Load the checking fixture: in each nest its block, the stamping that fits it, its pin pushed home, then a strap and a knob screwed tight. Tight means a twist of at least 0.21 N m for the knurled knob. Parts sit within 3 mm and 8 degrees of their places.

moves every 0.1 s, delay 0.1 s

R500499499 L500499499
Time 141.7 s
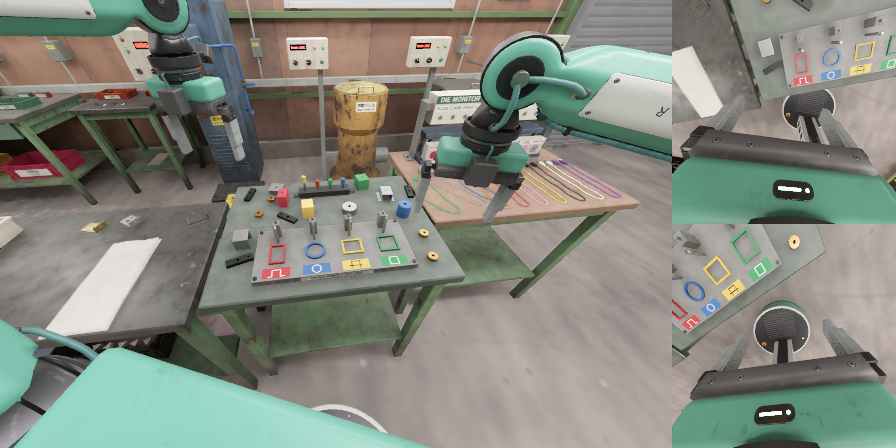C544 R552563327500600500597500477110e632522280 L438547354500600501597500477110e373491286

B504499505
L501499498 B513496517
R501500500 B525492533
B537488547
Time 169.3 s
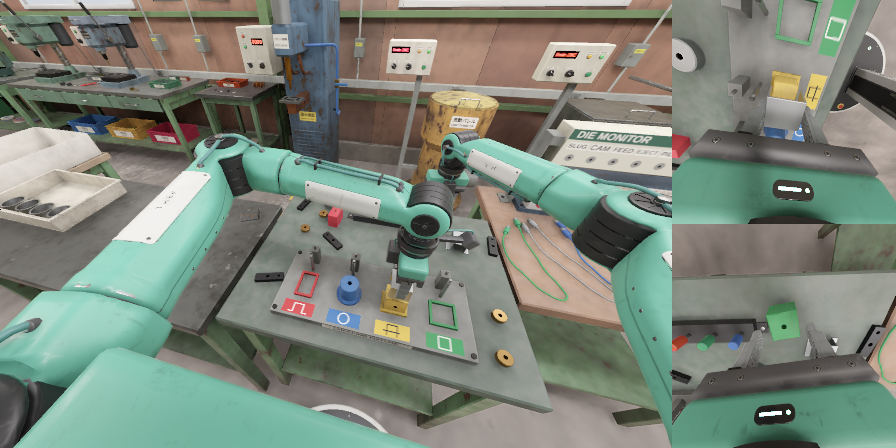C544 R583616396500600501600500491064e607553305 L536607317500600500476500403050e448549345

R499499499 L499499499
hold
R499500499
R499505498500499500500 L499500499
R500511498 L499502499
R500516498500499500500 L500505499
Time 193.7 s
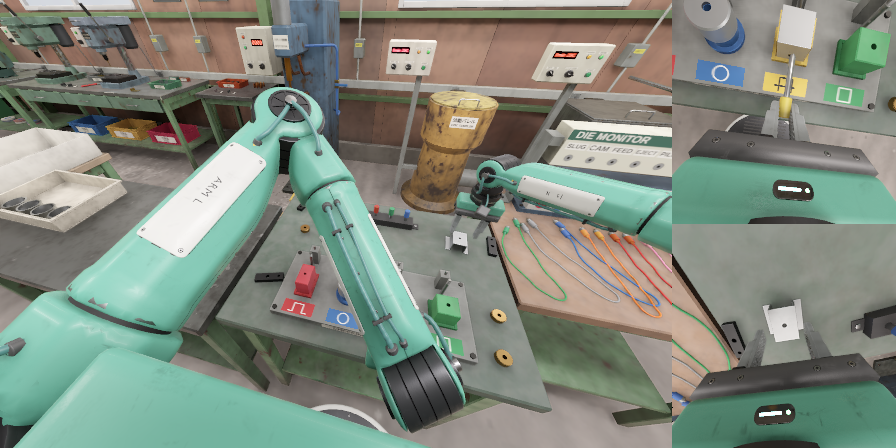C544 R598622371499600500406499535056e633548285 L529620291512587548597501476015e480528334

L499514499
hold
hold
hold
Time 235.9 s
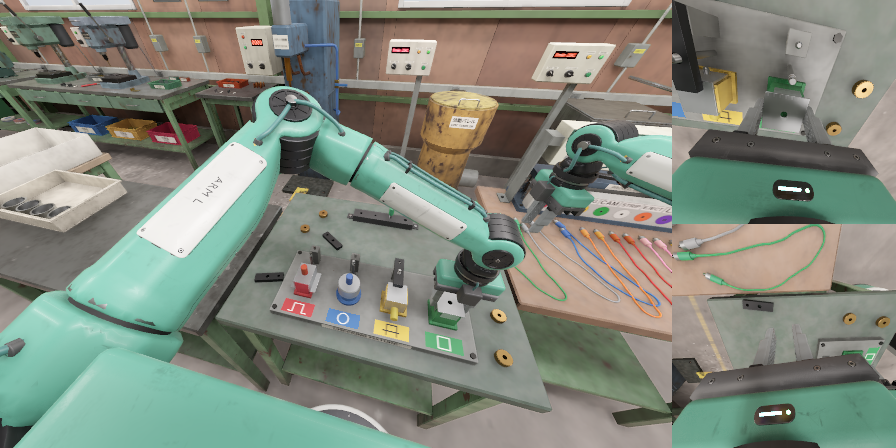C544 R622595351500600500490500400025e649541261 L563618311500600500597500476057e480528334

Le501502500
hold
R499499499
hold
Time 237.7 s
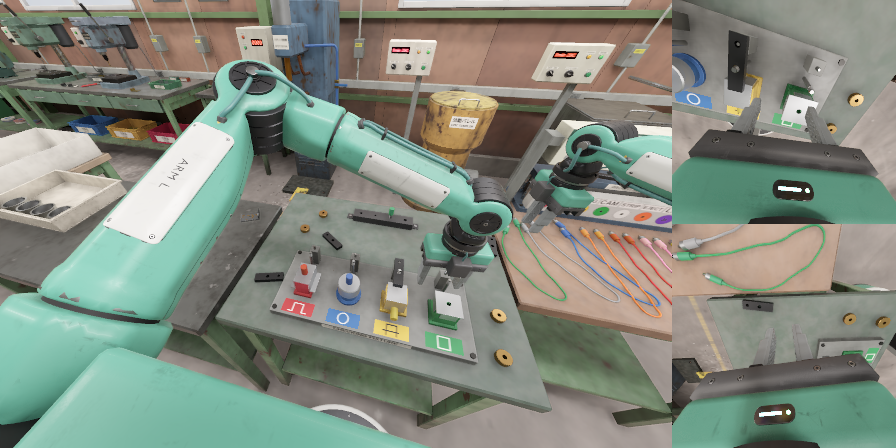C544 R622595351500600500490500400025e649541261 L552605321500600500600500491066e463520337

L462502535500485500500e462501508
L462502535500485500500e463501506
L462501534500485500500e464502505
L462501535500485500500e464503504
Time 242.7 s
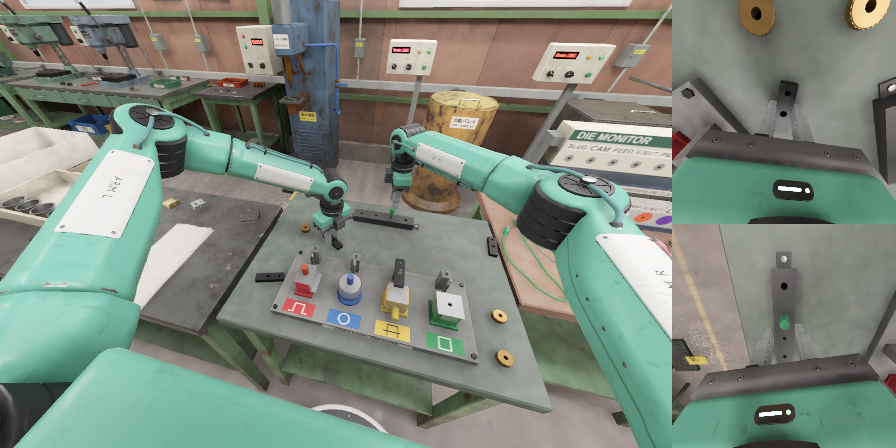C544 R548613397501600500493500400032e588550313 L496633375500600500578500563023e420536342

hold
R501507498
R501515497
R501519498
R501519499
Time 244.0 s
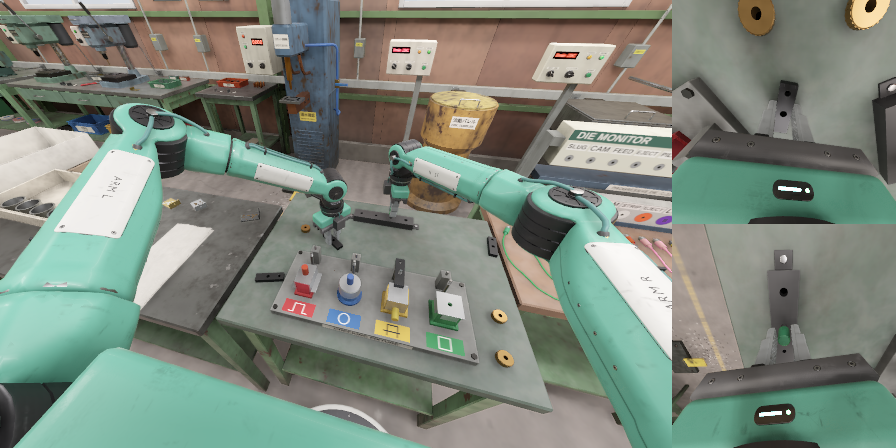C544 R548624397501600501493501400016e588556313 L496633375500600500578500563023e420536342

hold
hold
R500493499 L500493499
R500486499 L500485498
R500474498 L499473497500502500500e498487497
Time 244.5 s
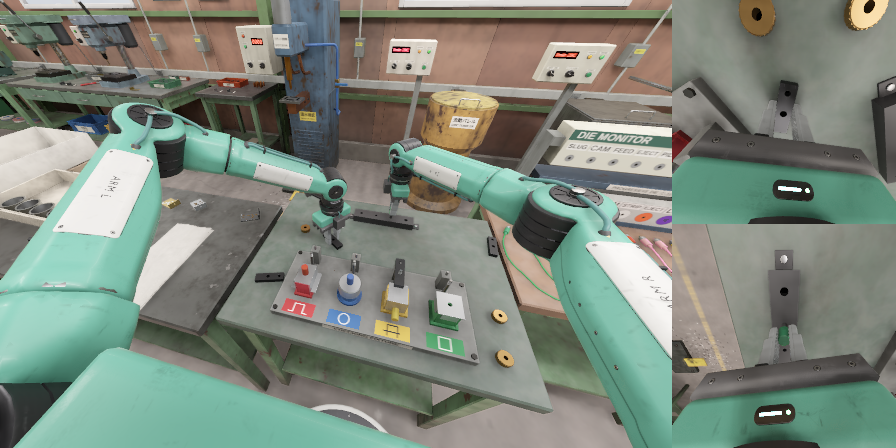C544 R548621397500600500493500400015e588554312 L496631374500600500578500563023e419535341

R501466496500500500500 L498466494500505500500e495482495
R502462492 L496469488500509500500
R502464487500499501500 L494476482500514500500
R503469480500498500500 L492481481500516500500
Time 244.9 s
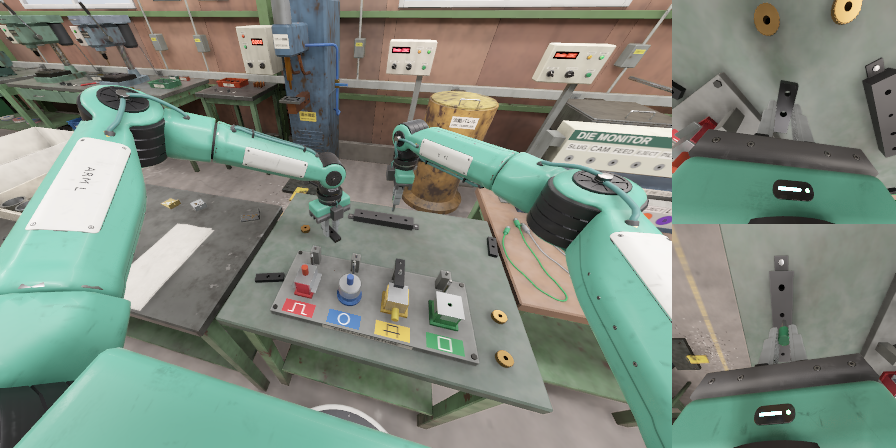C544 R549608395500600500493500400015e590548312 L495620371501600500584500554023e416529340

R505476472500498500500e524482490 L491483480500517500500
R507482464499498500500e531486485 L492482479500517500500
R508487457499498500500e536491481 L492482478500517500500
R509492451500497500500e538493479 L492483479500517501500
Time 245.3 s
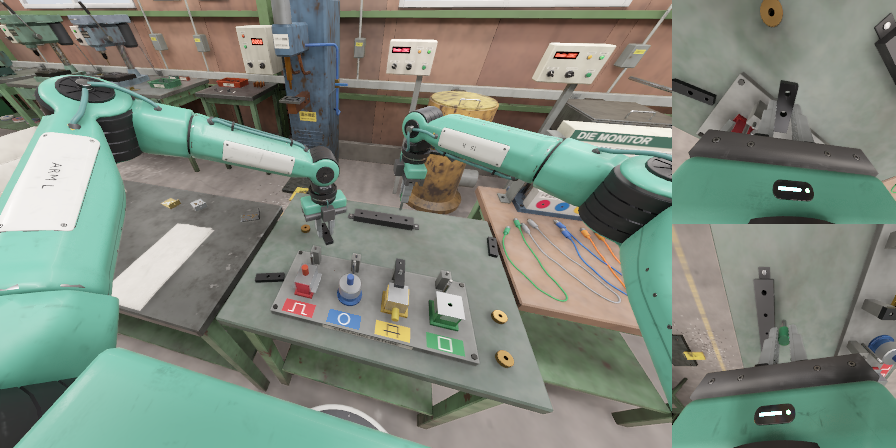C544 R551598383501600501496501400015e603540306 L491612362501600500595499531023e409525336

R510496446499496500500e539496476 L492484479500517501500
R511498445499496501500e537498475 L492482480500517500500
R510497445499497501500e534497474 L492483479500517500500
R510497444499497500500 L491483479500517500500
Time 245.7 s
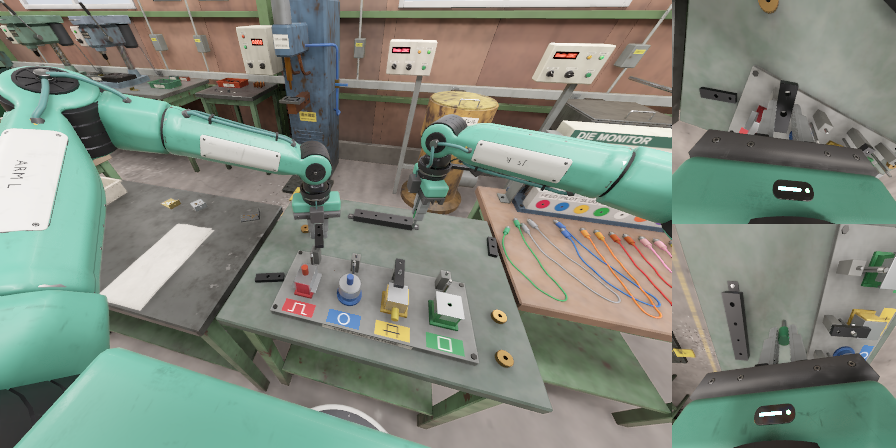C544 R555597360500600501502501400015e620537296 L487606354500600500600500505023e402522333

R510498444499496500500 L491484479500517500500
R510498445499496500500 L492489481500516500500
R509498445499497500500 L494496484500513500500e495498496
R509498445499497500500 L497507491499507500500
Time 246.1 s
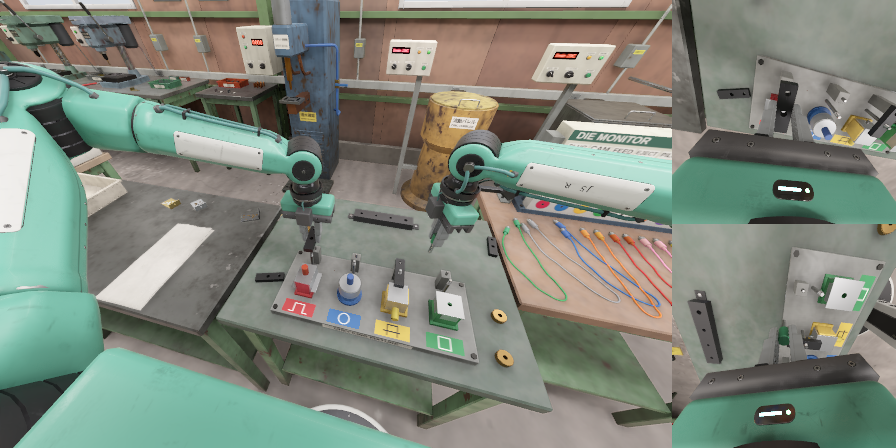C544 R560595334500600501508501400015e637536280 L483601345500600501598500478023e395520329

R510498446499496500500e522499471 L499515496
R509501450499496500500e520500472 L500512499500501500500
R507506456e517504476 L500504499
R504515472500499500500e509507487
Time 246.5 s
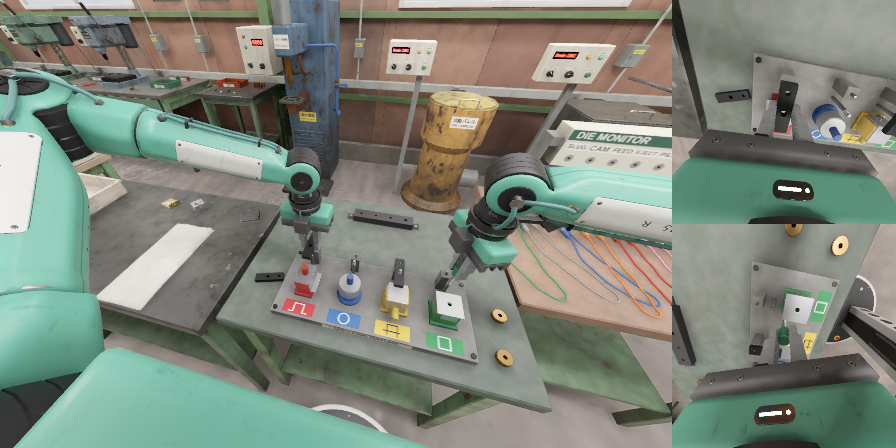C544 R564596312500600500512500401015e646536268 L483605345500600500597500476023e396521330

R501520489e504510497
R500514498
R500504500
hold
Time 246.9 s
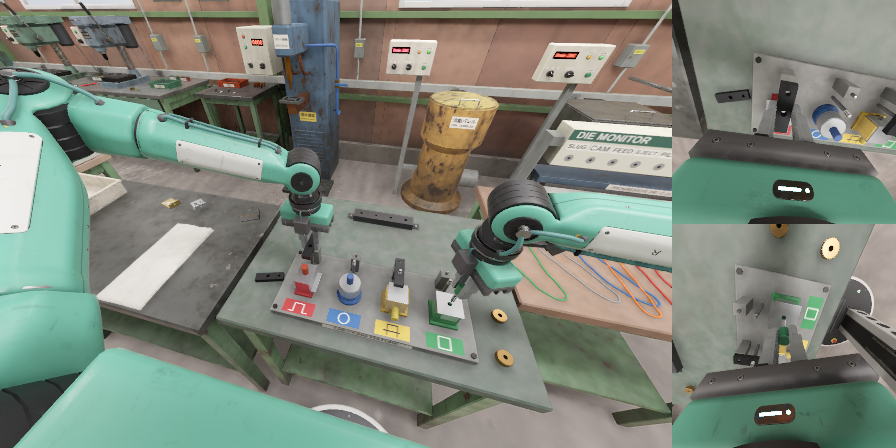C544 R564602310500600500513500401015e647539267 L483605345500600500597500476023e396521330

hold
hold
hold
R499500500 L500499499
L501499499
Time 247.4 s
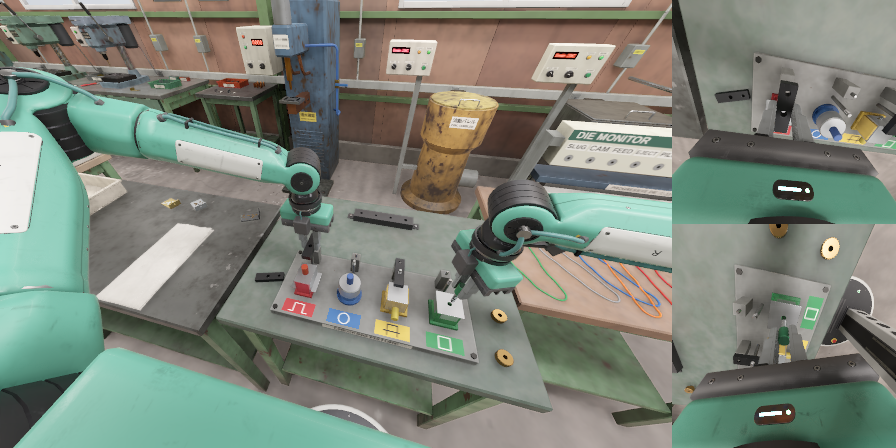C544 R564602310500600500513500401015e647539267 L483605345500600500597500476023e396521330

hold
hold
hold
R500500499 L499500499
R500502499 L499501499
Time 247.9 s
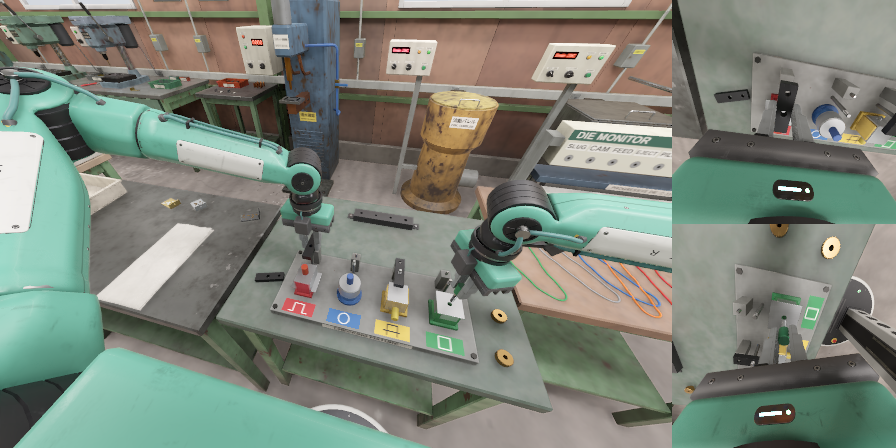C544 R564602310500600500513500401015e647539267 L483605345500600500597500476023e396522330

R500504499 L499503498
R500505499 L499505498
R500507499 L500508499
R500509499 L500511499
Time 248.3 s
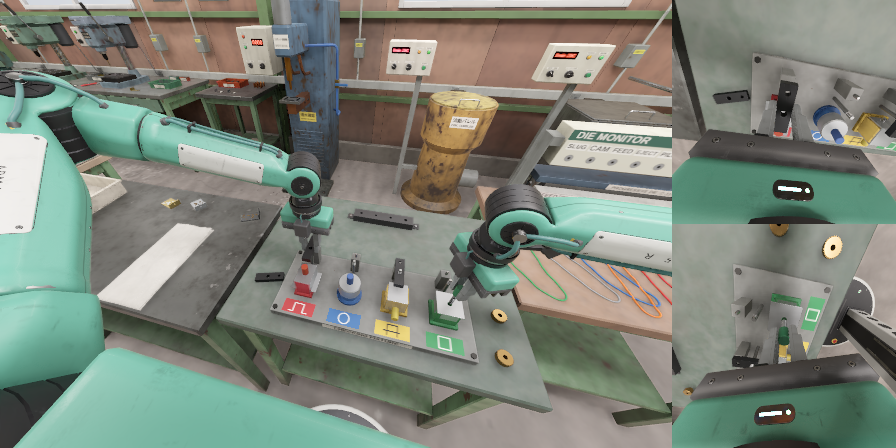C544 R564605310500600500513500401015e647540267 L483608344500600500597500476023e396523331

R500510499 L500512499
R500510499 L500511499
R500510499 L500508499
R500512500 L500504499
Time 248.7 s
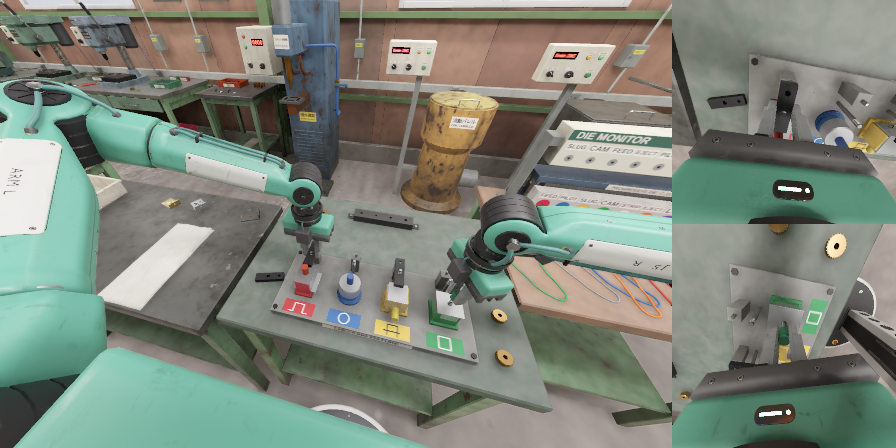C544 R564609310500600500513500401015e647543268 L483614344500600500597500476023e397526332

R500513500 L500501499
R500513499
R500512499
R500511499
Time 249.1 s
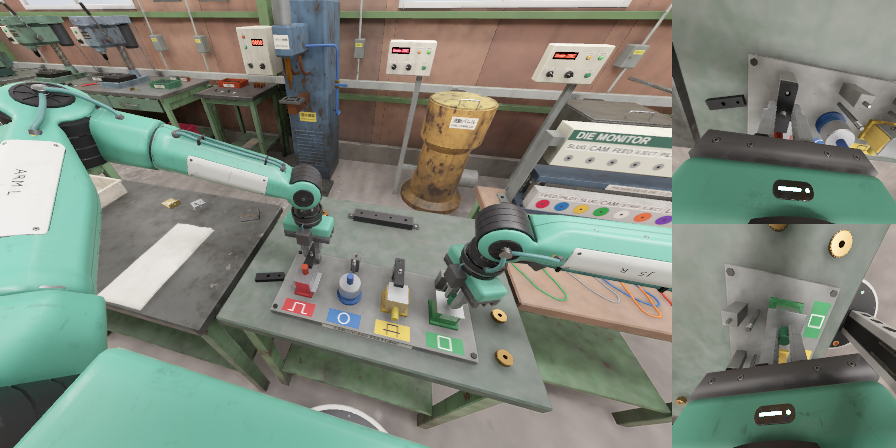C544 R564614310500600500513500401015e647545269 L483614344500600500597500476023e397526332

R500509500
R500508500
hold
hold
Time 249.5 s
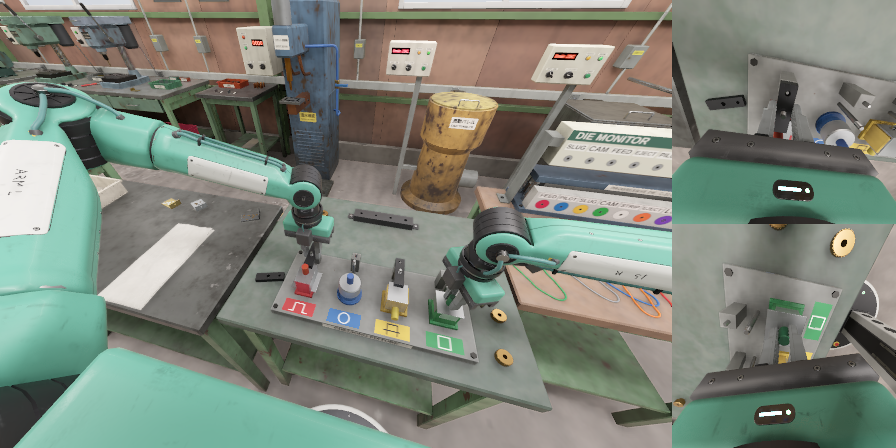C544 R564615310500600500513500401015e647546269 L484614345500600500597500476023e398526333

R500504499
R500501499500500500510 L500500499500500500510
R500500499
hold
R499498499
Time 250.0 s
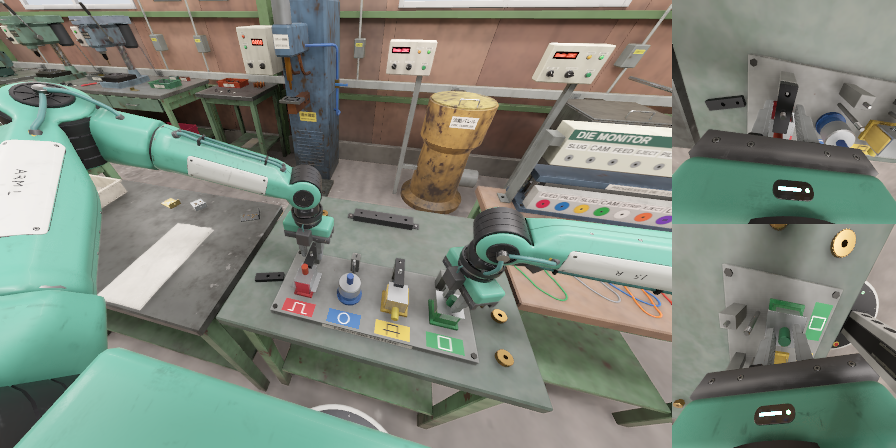C544 R564615310500600500513500401025e647546268 L483614344500600500597500476033e397526332

R499497499 L499497499
R499491499e500493500 L499492499
R500484499 L499485500
R502477499500498500500 L499478502500498500500
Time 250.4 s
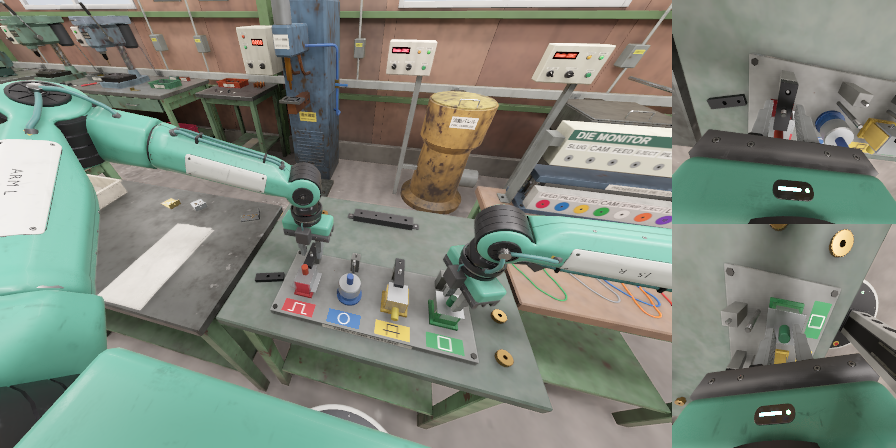C544 R564612310500600500513500401025e647544268 L483611344500600500597500476033e396525331

R505475499500495500500 L498476507500496501500e499488495
R511485499500491500500 L496487517500493501500e500494498
R517498499500487500522 L493501528500489500514e501505502
R520507500500484500500 L491514537500485500500e502510505
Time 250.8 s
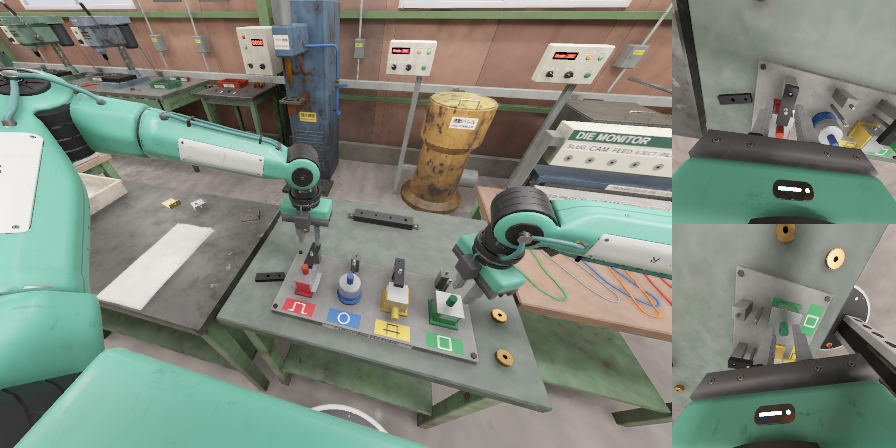C544 R569605310500600500526500403033e649542263 L481606352500600500599500487045e395523331

R520510500500483500500 L490521541500483500500e505513507
R521511499500483500500 L490523542500483500500e507514508
R521511499500483500500 L490523541501483500500
R521510499500483499500 L490521539501484500500
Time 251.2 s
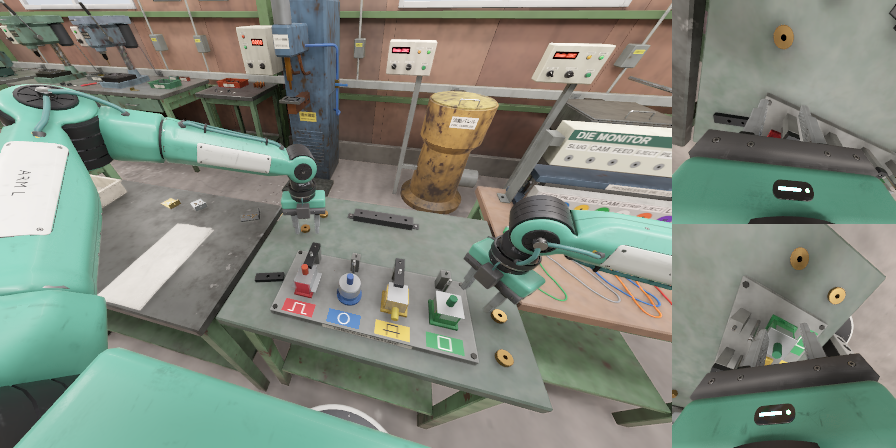C544 R577609310499600500547500412047e652544257 L478614368500600499600500509047e397527332

R521511499500483499500 L490520537501485500500
R521511499500483500500 L492517531501487500500
R521510500500482500500 L494513524501490500500e511509507
R521510499500482500500 L496508516501493500500
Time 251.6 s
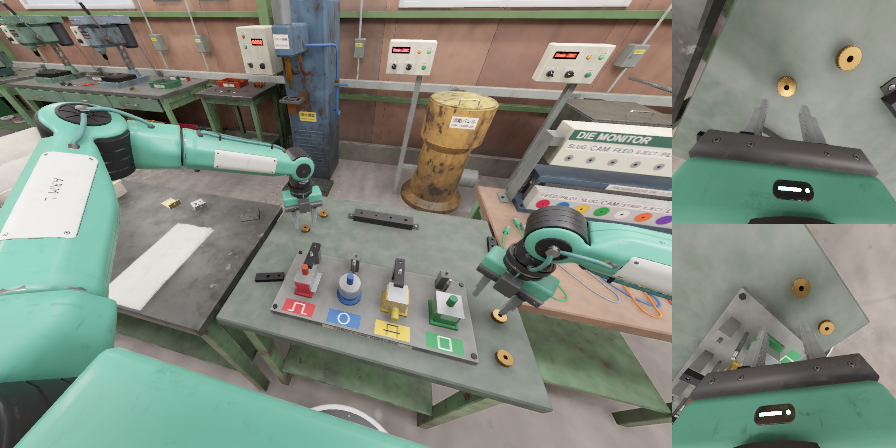C544 R588615310500600500571500430047e656548248 L473623385500600500595500532047e401534336

R521511499500483500500 L497504509500496500500
R521511499501483500500e504502486 L498501504
R520511499501484500500
R515514500500487500500 L500499499501500500500
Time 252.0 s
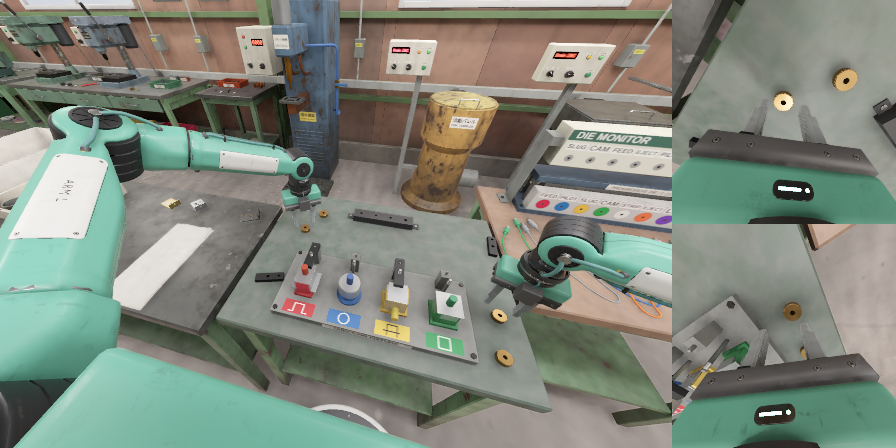C544 R597620310500600500587500450047e658550241 L472625388500600499594500535047e402535337

R510517500500491500500
R505511500
R501503499
R499499499500500499500
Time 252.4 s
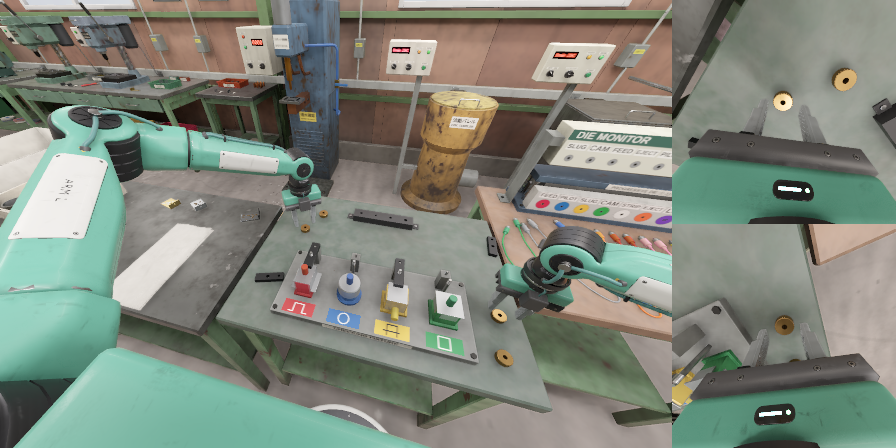C544 R600625310499600500590501457047e659552240 L473625388500600500594500535047e402535337

hold
R499500499 L499500499
R499504499 L499504499
R499508498 L499508498
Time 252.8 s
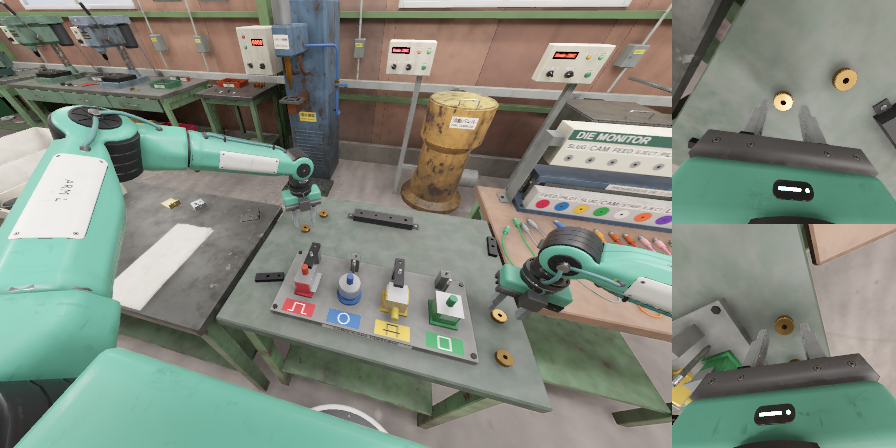C544 R600626310500600500591500458047e658552240 L473625388500600500594500535047e402535337

R499512498 L499512498
R499515498 L499515499
R500512499 L499512499
R500508499 L499507499
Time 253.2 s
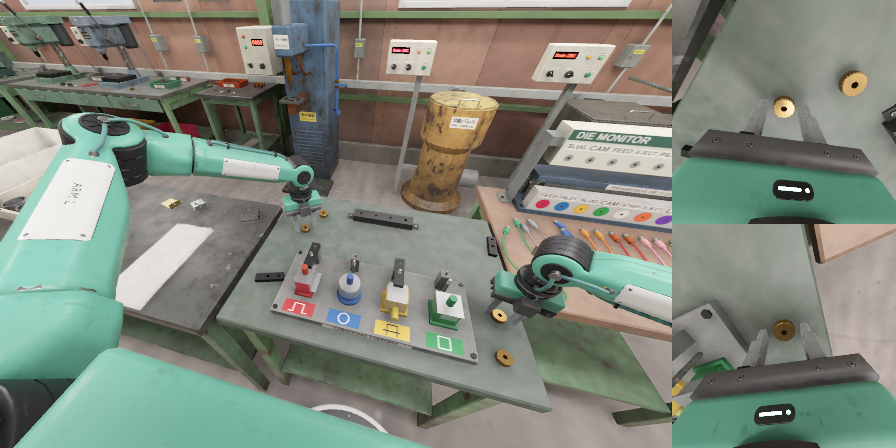C544 R600632310500600500591500457047e658554241 L472631387500600500594500535047e403538338

L499503499
hold
hold
R499499500500500500460 L500499499500500500460
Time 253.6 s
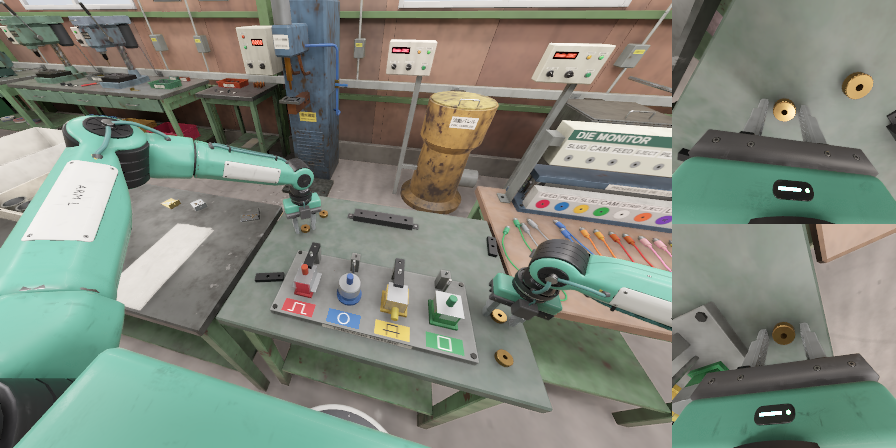C544 R600633310500600500591500457047e658554241 L472632387500600500594500535047e403539338

R499499500500500500460 L500499499500500500460
R500499499500500500466 L499499499500500500460
L499499499500500500490
L499499500500500500490
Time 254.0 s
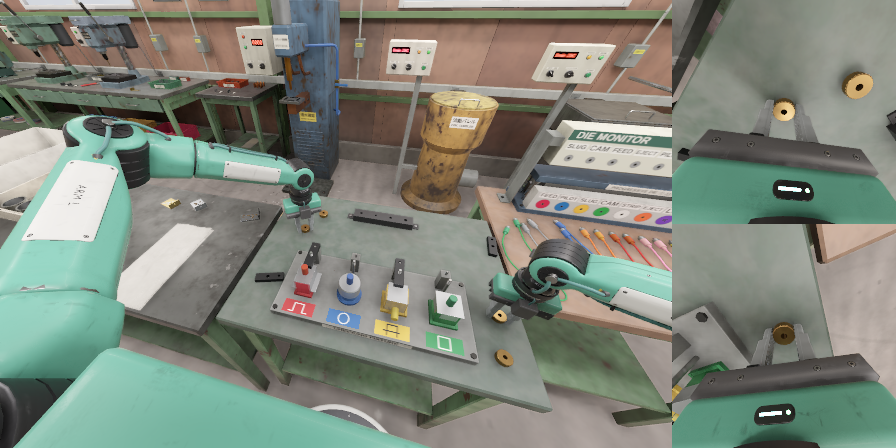C544 R600633310500600500591500457030e658554241 L472632387500600500594500535031e403539338

L499499500500500500490
hold
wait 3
R499492499 L500488498e501493499
R499483500 L500477496500499500500e499486497
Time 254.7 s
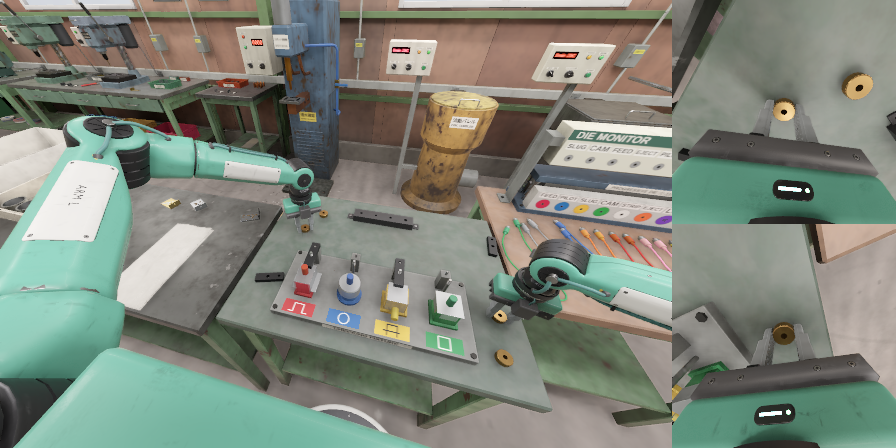C544 R600633310500600500590500457030e658554241 L472632387500600500594500535031e403538338

R497471500500499500500 L503470484500496500500
R493463500500497500500 L506469471500493500500
R483463503500494500500e496486513 L508469462500491500500
R474468507500490500500e492485525 L509470458500489500500
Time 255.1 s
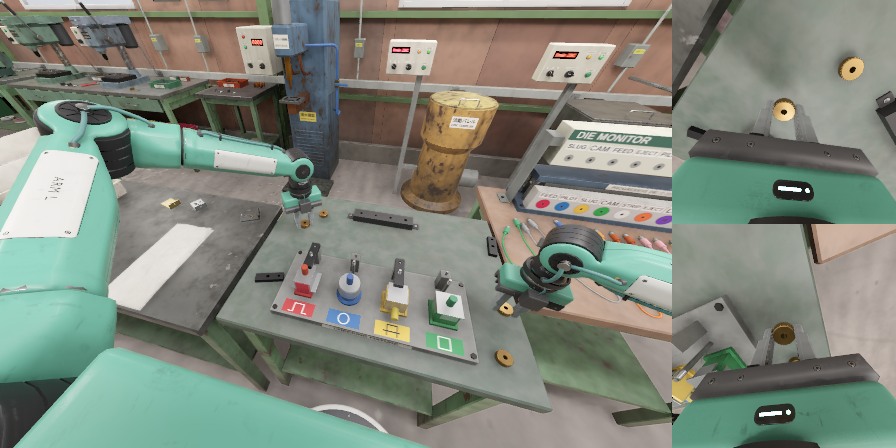C544 R598620311500600500592500460030e658549242 L474619379500600501591500542031e399529334

R464474511500486500500e488486535 L509472457499488500500
R457478513500483500500 L510472456499488500500
R453480514500482500500 L510472455500489500500e497479491
R452480514500482500500 L510472456500489500500e499478492
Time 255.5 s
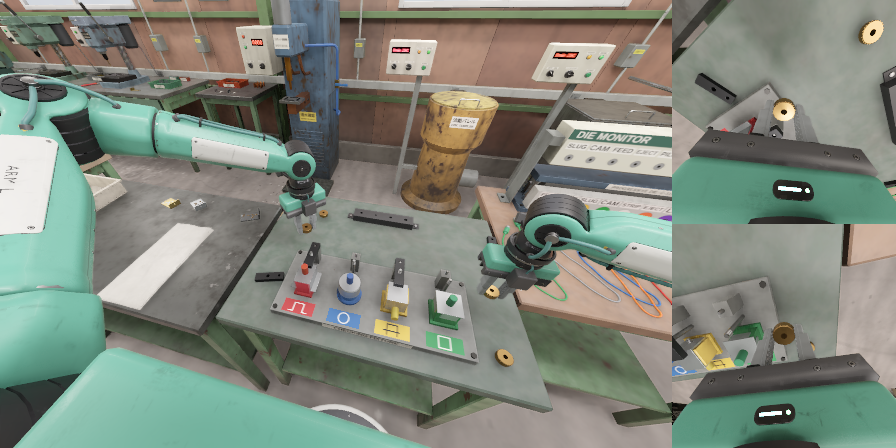C544 R584610315500600500598500478030e654544254 L478608362500600500583500556031e396522331

R452480513500482500500 L509478459499490500500e501483494
R453481514501481500500 L507486465499491500500e503489496
R453481515501481500500 L504502479e505498501
R453481514500482500500 L502515492500498500500e505505505
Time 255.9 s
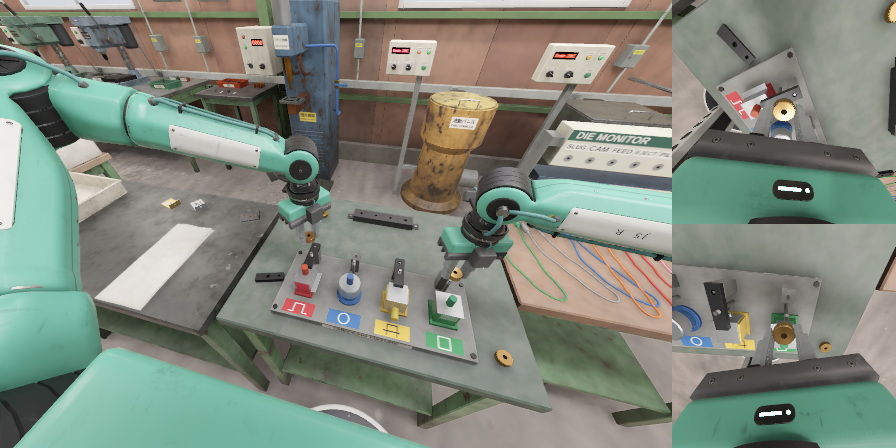C544 R563602321501600500600499506030e642539274 L482600345500600500574500568031e396515327

R454483514500483501500 L500513498
R458489512500484501500
R471503507500488500500 L500498499500500499500
R483518503501493500500 L501498499
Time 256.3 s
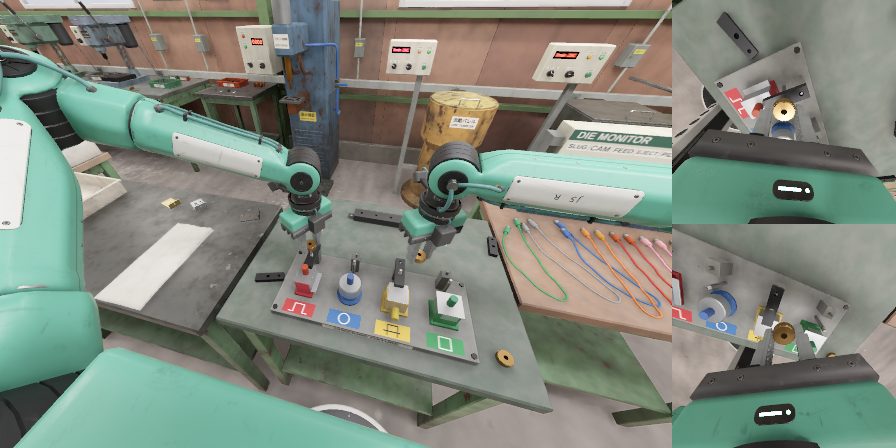C544 R543595328500600500595500532030e628535289 L483604343500600500572500569031e398516328

R493523502
R499520500 L501499499
R501510499
R501502498500500500500
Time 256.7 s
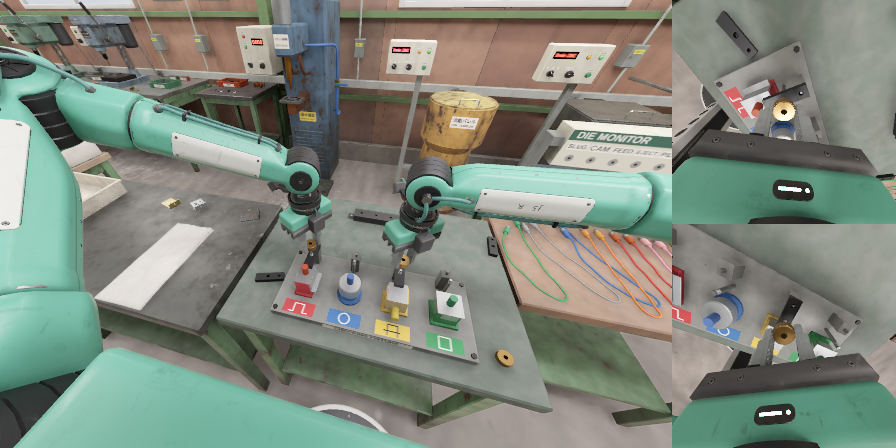C544 R538605329500600500592500538030e624540293 L483604343500600500572500569031e397516328

hold
hold
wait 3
R501499499
hold
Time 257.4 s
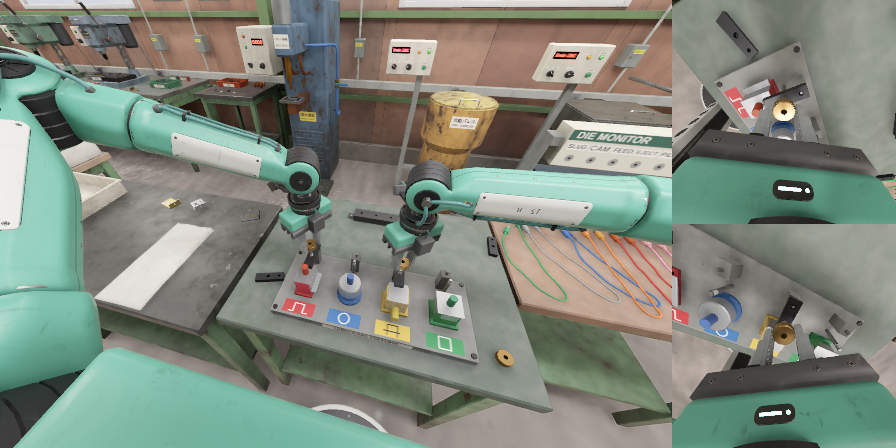C544 R539605329500600500592500538030e624540293 L483604343500600500572500569031e397516328

hold
R500499498
hold
hold
R500500499 L500500499
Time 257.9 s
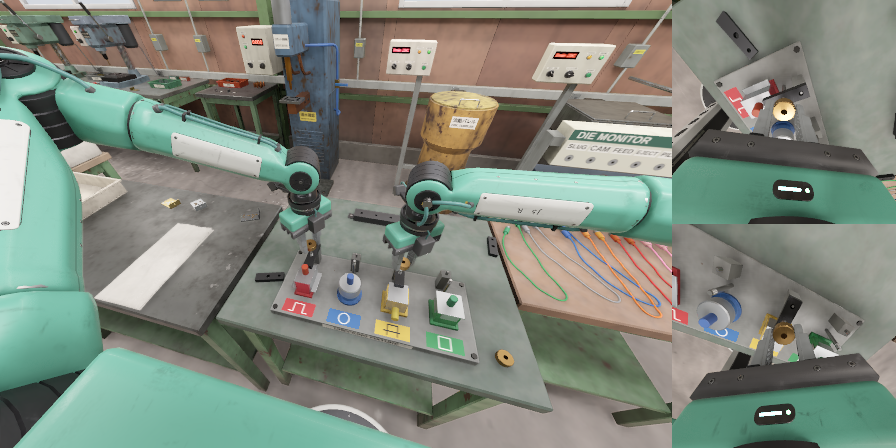C544 R539605329500600500592500538030e624540293 L483604343500600500572500569031e397516328

R500502499 L501502498
R500504499 L501504498
R500505499 L500506498
R500507498 L500507499
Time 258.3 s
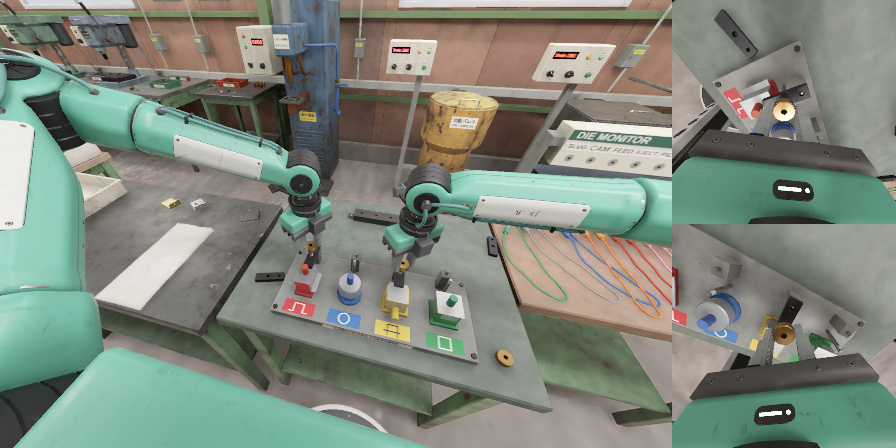C544 R539607329500600500592500538030e624541293 L483606343500600500572500569031e398517329

R501508498 L500507499
R501506499 L500506499
R500503499 L500503499
L500501499
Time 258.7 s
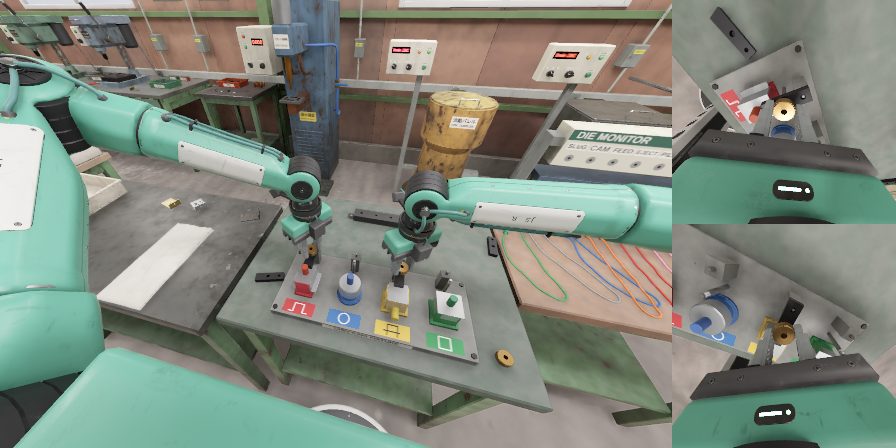C544 R539609329500600500592500538030e624543294 L483609343500600500572500569031e398518330

hold
R500501499
hold
R500499499 L500499499
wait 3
R500500499500513500506 L500500499500513500506
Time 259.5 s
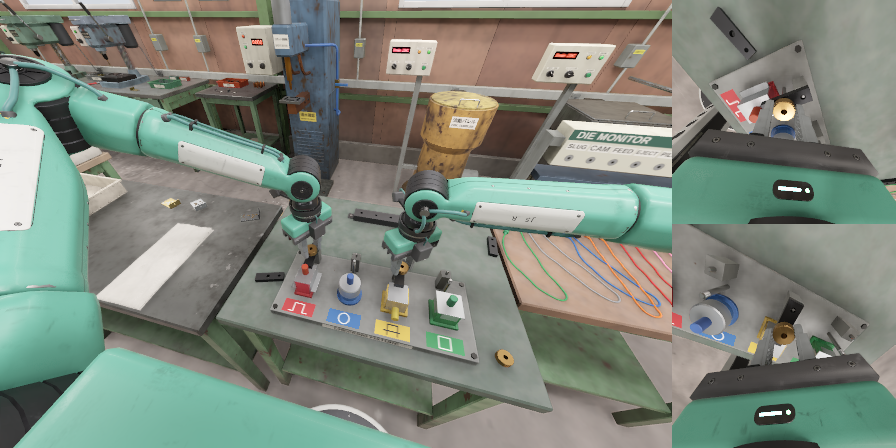C544 R539609329500600500592500538030e625543294 L483609343500600500572500569031e398518330

R500501499501527500500 L500501499501527500500
R500501499500539500500 L500501499501539500500e501507503
R499501499500547500500 L500501499500547500500
R499501499500551500500 L500501499500551500500e499508502
